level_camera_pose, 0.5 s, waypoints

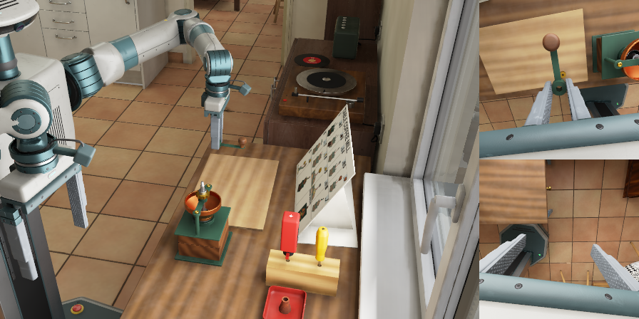R -307 620 695, 0 100 0, -36 0 -93, 128. L -62 840 1410, -3 100 1, -20 0 -98, 27. Base. Camera 1080, 0 54 84, 100 -1 0
R423655424500600500464500407128 L484710603497600501480500402027 B500500500

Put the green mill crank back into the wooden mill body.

R423655423500600500464500407128 L472703553500600500480500402016
